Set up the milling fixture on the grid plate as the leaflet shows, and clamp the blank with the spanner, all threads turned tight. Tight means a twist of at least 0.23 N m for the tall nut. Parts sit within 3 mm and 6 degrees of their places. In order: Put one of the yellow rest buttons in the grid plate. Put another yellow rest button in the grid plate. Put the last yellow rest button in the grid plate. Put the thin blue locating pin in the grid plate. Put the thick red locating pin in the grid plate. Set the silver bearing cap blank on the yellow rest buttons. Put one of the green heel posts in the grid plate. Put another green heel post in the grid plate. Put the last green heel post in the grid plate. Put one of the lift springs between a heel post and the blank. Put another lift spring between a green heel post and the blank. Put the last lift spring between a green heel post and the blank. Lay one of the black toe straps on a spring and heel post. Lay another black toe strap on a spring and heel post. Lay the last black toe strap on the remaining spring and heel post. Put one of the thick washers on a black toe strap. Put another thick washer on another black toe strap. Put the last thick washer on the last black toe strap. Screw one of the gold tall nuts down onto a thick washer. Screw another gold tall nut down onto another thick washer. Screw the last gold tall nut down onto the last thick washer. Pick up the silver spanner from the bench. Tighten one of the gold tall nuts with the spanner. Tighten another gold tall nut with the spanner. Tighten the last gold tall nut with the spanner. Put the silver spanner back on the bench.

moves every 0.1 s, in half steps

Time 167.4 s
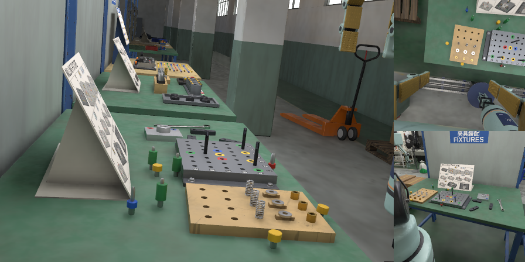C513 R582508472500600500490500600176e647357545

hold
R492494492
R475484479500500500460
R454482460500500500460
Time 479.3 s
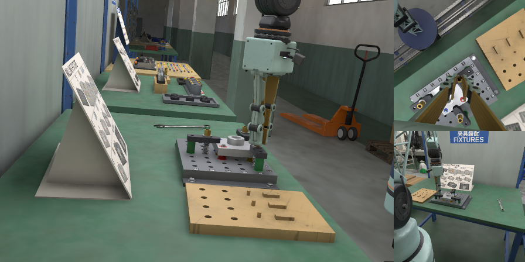C513 R547566537500600500440500420016e599378560

R500500500500578500500
R500500500500578500500
R500500500500578500500
R500500500500578500500
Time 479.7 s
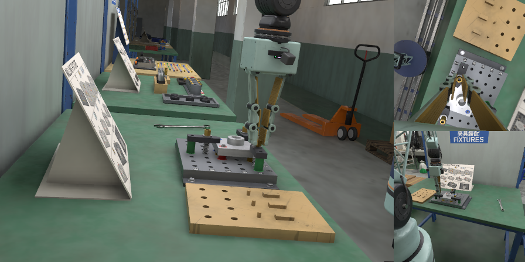C513 R547566537500600500403500475016e599378559

R500500500500578500500
R500500500500578500500
R500500500500578500500
R500500500500578500500
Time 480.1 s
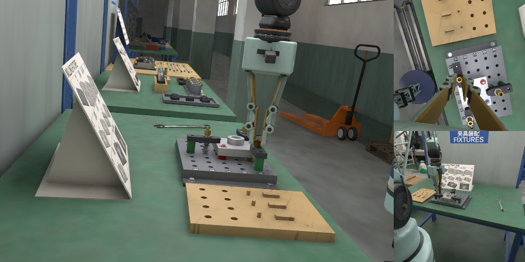C513 R547566537500600500406500534016e599378559

R500500500500578500500
R500500500500580500500
R500500500500580500500
R500500500500578500500
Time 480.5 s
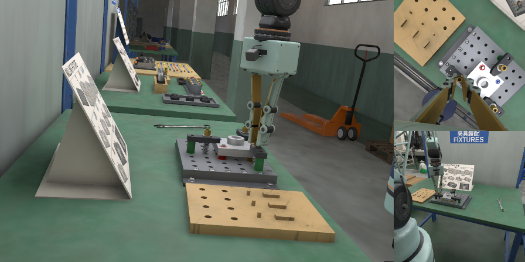C513 R547566537500600500443500582016e599378559

R500500500500578500500
R500500500500578500500
R502500500500578500500
R502500500500578500500
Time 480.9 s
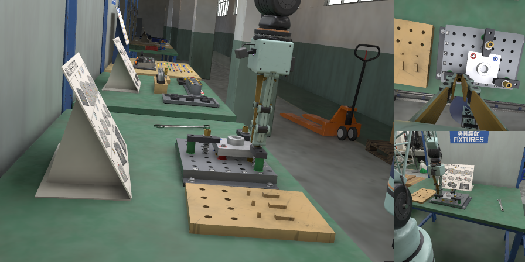C513 R547566538500600500492500600016e599378559

R502500500500580500500
R500500500500580500500
R500500500500578500500
R502500500498578500500
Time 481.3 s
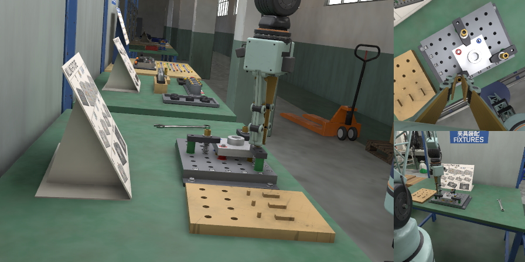C513 R547566538500600500557500582016e599378559

R502500498500578500500
R500500498500578500500
R500500498500578500500
R500500498498578500500
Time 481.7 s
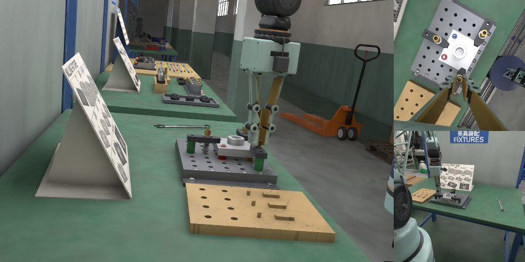C513 R547566538500600501593500536016e599378559

R500500498498578500500
R500500498498578500500
R500500498498578500500
R500500498498580500500
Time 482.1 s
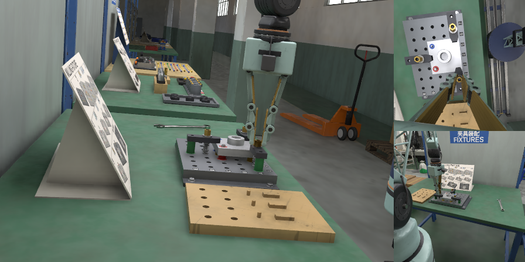C513 R547566538500600500597500476016e599378559

R500500498500578500500
R500500498500568500500
R500500498500554500500
R500500498498532500500
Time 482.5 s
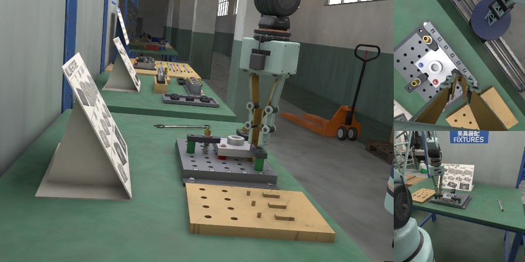C513 R547566538500600500573500432016e599378559

R500500498498512500500
hold
hold
R500500498500500500510
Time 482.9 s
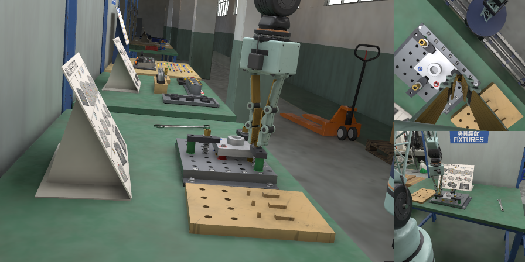C513 R547566538500600500569500428016e599378559

R500500498500500500507
hold
hold
hold
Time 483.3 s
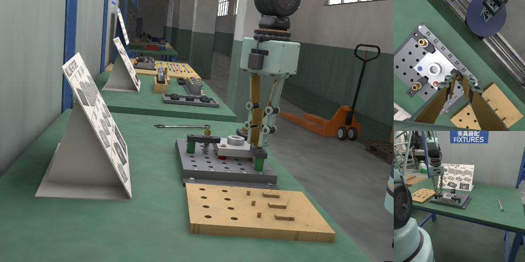C513 R547566537500600500569500428024e599378559

hold
hold
hold
R496480508
R491460523500502500500
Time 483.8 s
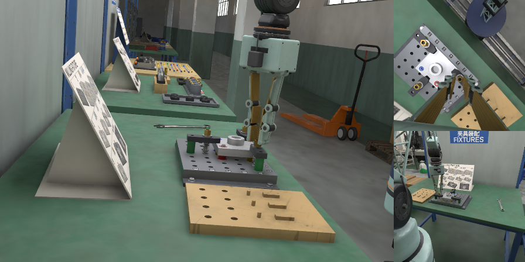C513 R546565538500600500569500428024e600377560

R477462555500506500500
R465480586500508500510
R457494600500508500500
R458494604500510500500
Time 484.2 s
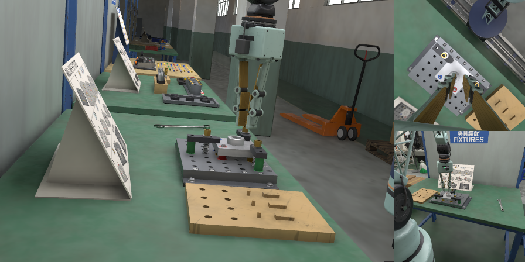C513 R539559557500600499565499424030e600374572

R458498604502510500500
R458500604504510500500
R457498602504510502500
R458500604504510502500
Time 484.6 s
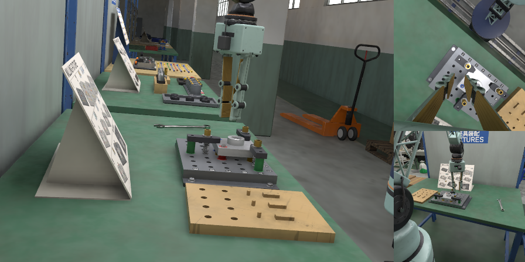C513 R529558579501600498558498419034e595375586

R460502604504510502500
R458502604504510502500
R458502604504510502500
R456500605504510502500
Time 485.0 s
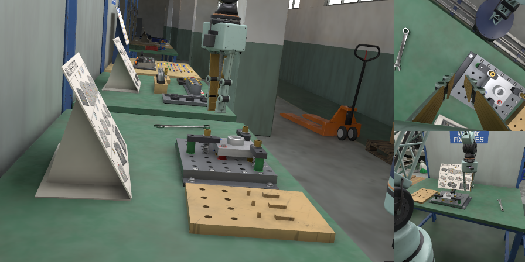C513 R520558602500600498552498415034e591378600

R455502603504510502500
R457502602504510500500
R457502602504510502500
R458502604504508502500
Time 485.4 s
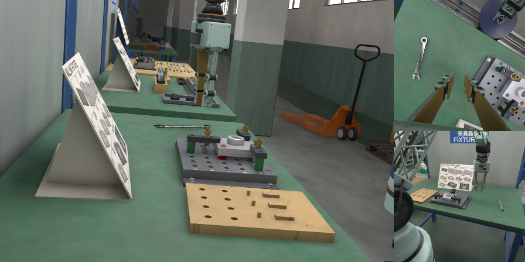C513 R512558622501600498546498411034e586383614

R458508604504508502500
R456510605504510502500
R457516602504510502500
R457522600504510502500
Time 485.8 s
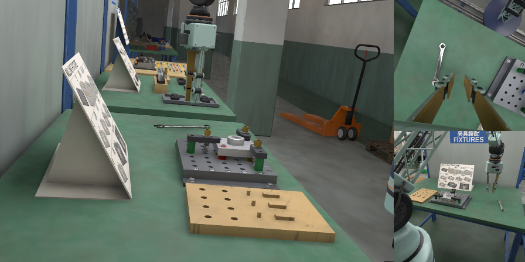C513 R502560647501600498539498408034e581390627

R459536596504510502500
R461546592504508504500
R470564576504506504500
R479572551504506504500
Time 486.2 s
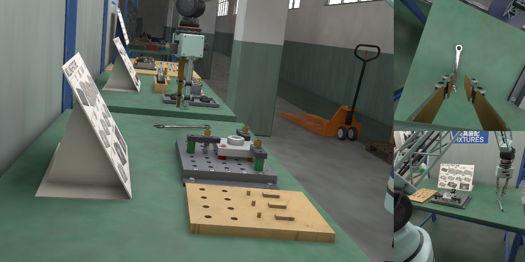C513 R494571665501600498534498406034e574402639

R487564527
R494546508
R500524500
R502510498502500502500
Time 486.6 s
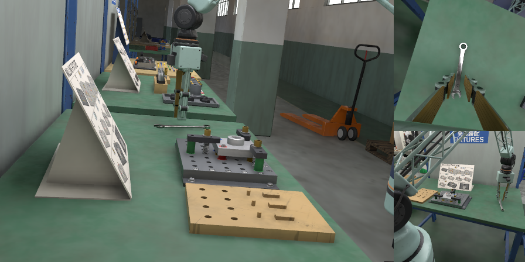C513 R493580667500600500533499406034e569409642

hold
hold
hold
R498520502500502500500
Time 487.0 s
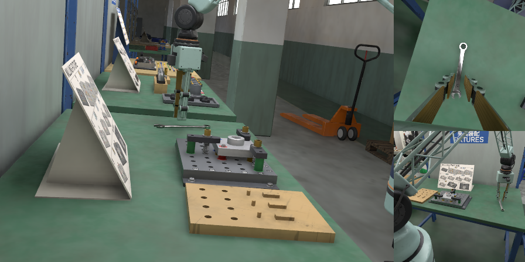C513 R493580667500600500533500406034e570409642

R498538504500504500500
R498544504
R500528502
R500514500
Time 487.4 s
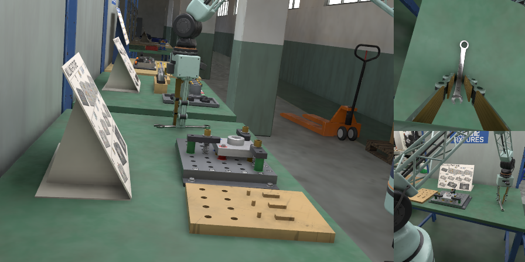C513 R493588668500600500531500405034e566414643

hold
hold
R500500500500500500466
hold
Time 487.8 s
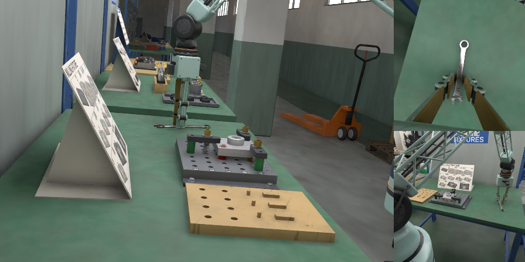C513 R493588668500600500531500405033e566414643

hold
hold
hold
hold
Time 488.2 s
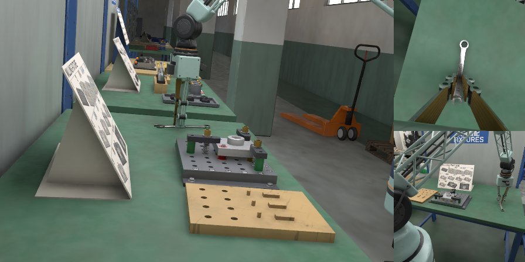C513 R493588668500600500531500405018e566414643

hold
hold
R500472498
R502444496500498500500
R507414486500488500500
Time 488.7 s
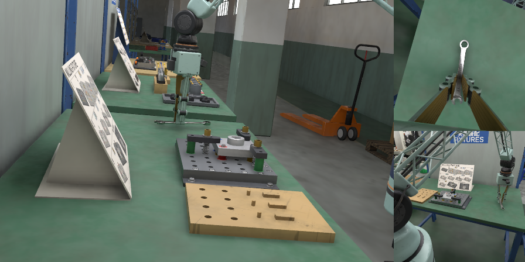C513 R493582668500600500532500405018e569410642

R509408475500478500500
R514418461500472498500
R514436455500466496500
R515458453500462496500
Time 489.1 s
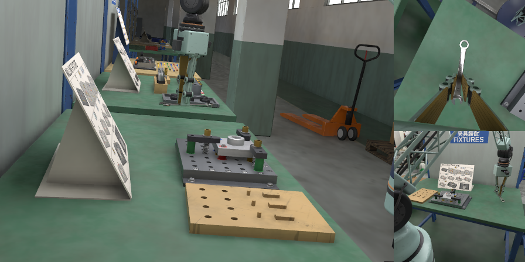C513 R495566661498600501547501412018e577397636

R517468453498462496500
R515478453498464498500
R517482453498464498500
R517486453498462498500
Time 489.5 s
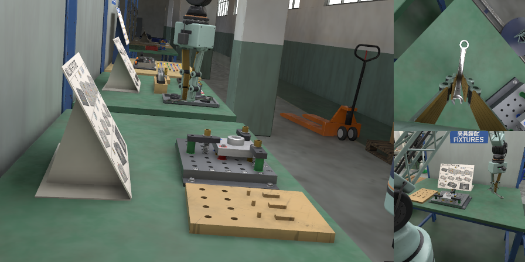C513 R499560651499600501570501429018e581391629

R517488453498462498500
R515494453500464498500
R515496453500464498500
R515498453498462500500
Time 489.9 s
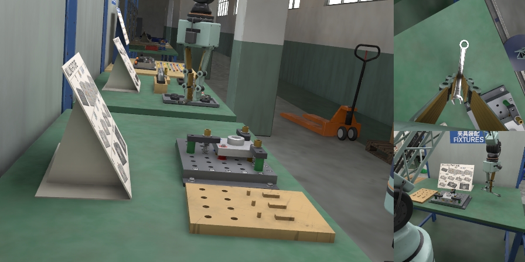C513 R503558641500600501588500452018e583388623

R518498455498462500500
R517498453498464498500
R515498453500464498500
R515500453500464498500
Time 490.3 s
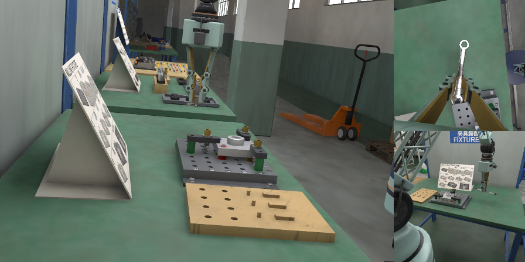C513 R506558631500600500598500479018e585385617

R515500453498464500500
R518498455498464498500
R518498455498462498500
R515498453498462500500
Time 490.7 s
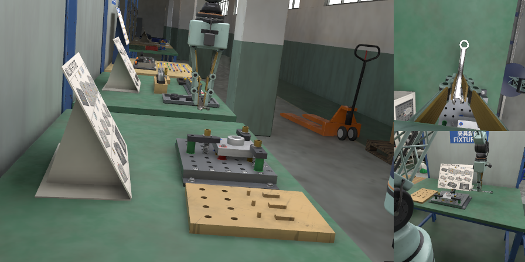C513 R510558619500600500599500511018e586383611

R517500453498464500500
R517500453500464498500
R515500453500464498500
R515498453498464498500
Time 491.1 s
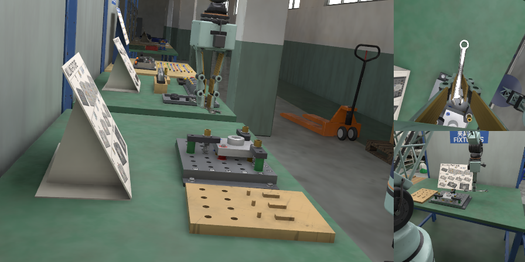C513 R514558609500600501592500539018e588381605

R516498455498464500500
R516498455498464500500
R517500453498462498500
R517498453500462498500
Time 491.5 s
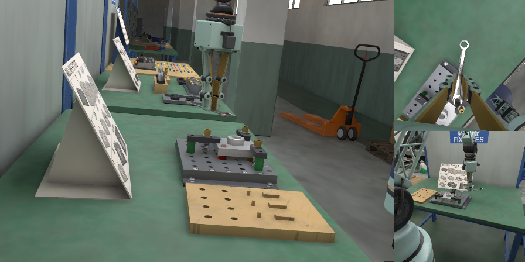C513 R517558599500600500577500563018e589379599

R517500453500464500500
R517500453498464500500
R517500453498464500500
R516498455498464498500
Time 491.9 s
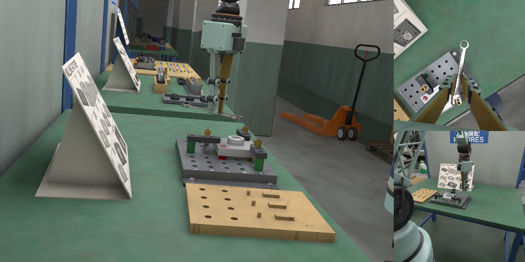C513 R521558589499600501557500582018e591378593

R515498453498462498500
R516500455498462498500
R517500453500464500500
R517498453500464500500
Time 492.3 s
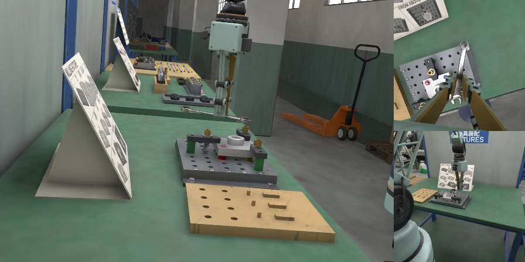C513 R525558578500600501531500595018e593377587

R517498453498464500500
R516498455498464498500
R515500453498464498500
R515500453498462498500
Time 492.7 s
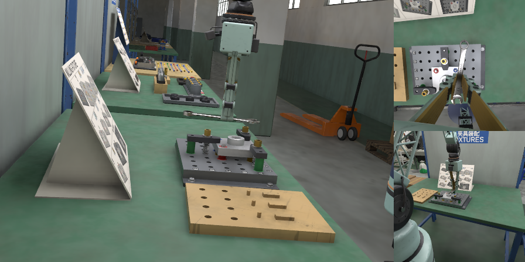C513 R528558568500600501503499600018e595376580

R517500453498462500500
R517498453498464500500
R517498453498464500500
R516500455500464498500
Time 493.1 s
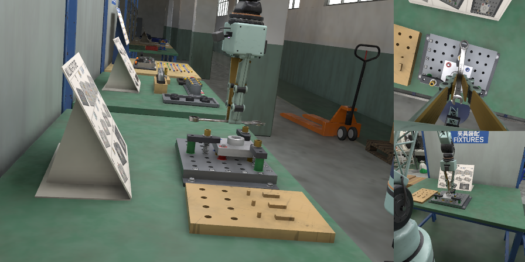C513 R532558558500600500475500597018e597376574

R518500455500464498500
R515500453498464500500
R517498453498462500500
R517498453498462500500
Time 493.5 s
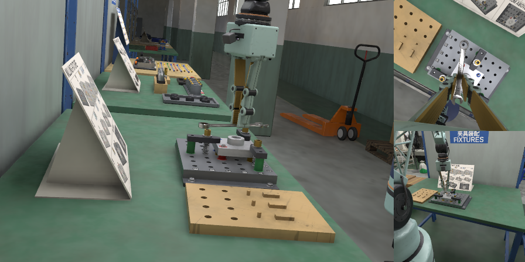C513 R536558548500600501448499586018e599376568

R515500453498464498500
R516500455498464498500
R515500453498464500500
R517500453498464500500
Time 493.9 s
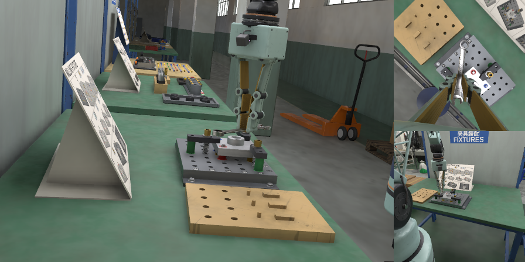C513 R539558537500600500426500568018e601376562

R517500453498462500500
R516500455498462500500
R518500455498464500500
R517502453500464498500
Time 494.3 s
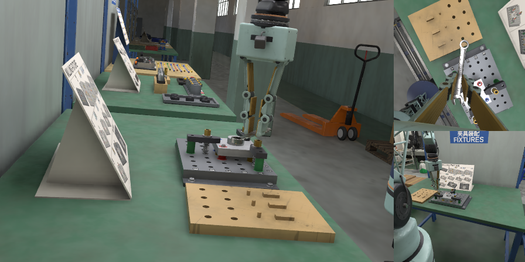C513 R542558529499600500412499547018e603376556

R516504455500466498500
R509502473498480500500
hold
hold
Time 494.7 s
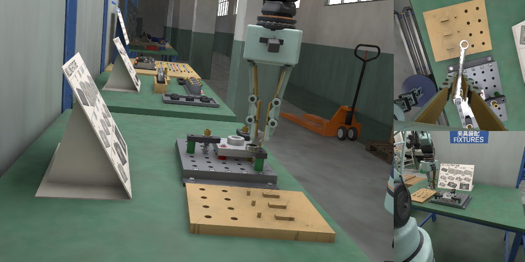C513 R545559521499600500404499529018e605377552

hold
R507502480500484498500
R514506459502468500500
R516512455502466500500
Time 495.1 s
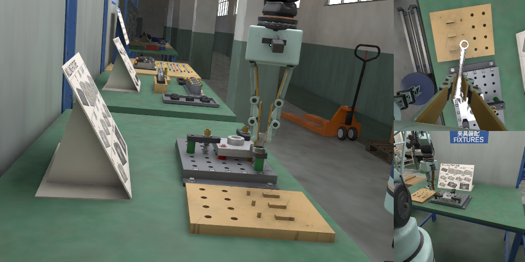C513 R546559517500600500402500517018e605377549

R514518463500472500500
R507526480498484500500
R502530494
R500520502
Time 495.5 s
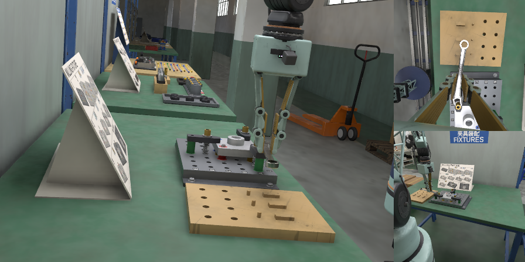C513 R548564512500600501400500504018e603381544

hold
hold
hold
hold
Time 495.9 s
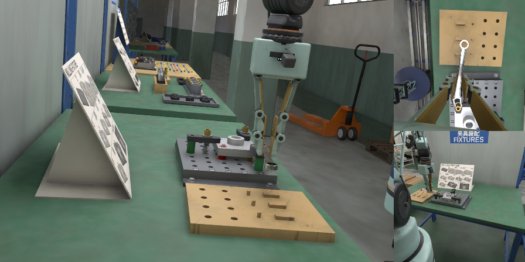C513 R548565512500600500400500504018e603381544

R500500502500498500500
R498500506
R498498508
R499498510
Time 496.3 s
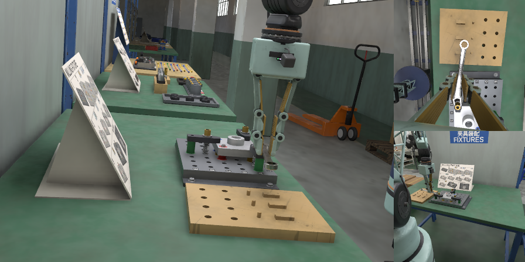C513 R548565513500600500400500503018e602381545

R499500510
R497500510
R497498512
R499498512
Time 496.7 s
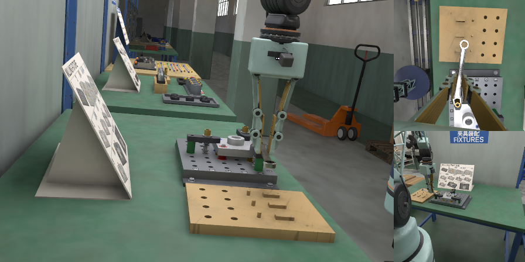C513 R547565516500600500400500503018e602381546

R499500510
R498500508
R498498506
R498498504
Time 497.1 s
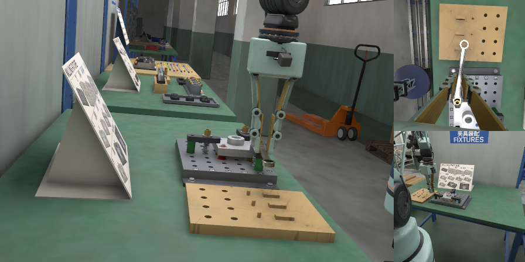C513 R547565518500600500400500503018e602381548

hold
R500500500
hold
R498500500500502500500
R494498500500508500500
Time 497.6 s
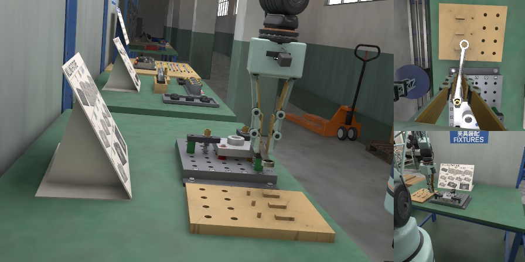C513 R547566518500600500400500504018e601381548

R488498501500518500500
R480500501500528500500
R476500503500536502500
R474500505500538502500
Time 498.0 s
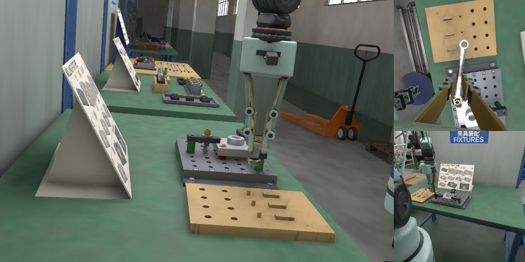C513 R544565518501600500402501520018e599382548

R474500507498538504500
R474500509500538504500
R477500511500538504500
R477500513502538504500
